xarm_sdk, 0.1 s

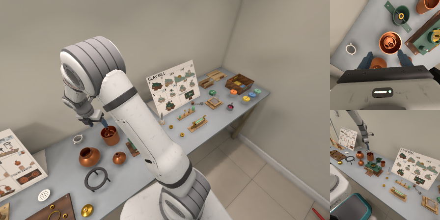R 577 186 178, 10 -11 -99, -58 -81 3, 73. Base. Camera -7 110 790, 59 -35 -73, -50 -86 0
arm.set_servo_cartesian([577.3, 186.4, 178.4, 178.2, -8.7, -35.5])
arm.set_gripper_position(560)
base.move(0.0, 0.0, 0.0)

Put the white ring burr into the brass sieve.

arm.set_servo_cartesian([606.0, 238.2, 179.1, 178.4, -10.7, -38.0])
